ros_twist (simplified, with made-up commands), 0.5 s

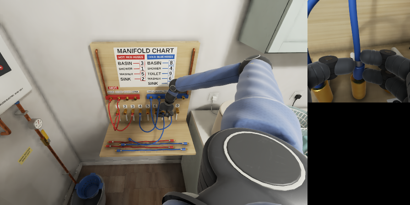R 647 -785 159, 31 -10 -95, 77 61 18, 8, tips 0 -17 159, 15 11 160, -15 17 161. Base. Head -48 37. Camera 112 -75 965, 53 -59 -60, -74 -67 0

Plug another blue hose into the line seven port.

twist: {linear: {x: 0.015, y: -0.017, z: 0.000}, angular: {x: 0.00, y: 0.00, z: 0.00}}
gripper: {position: 0.000}
thumb: {thumb_x: 0.000, thumb_y: 0.000, thumb_z: 0.000}
index: {index_x: 0.000, index_y: 0.000, index_z: 0.000}
middle: {middle_x: 0.000, middle_y: 0.000, middle_z: 0.000}
cmd_vel: {linear: {x: 0.000, y: 0.000}, angular: {z: 0.000}}
head: {pan: 0.00, tilt: 0.00}
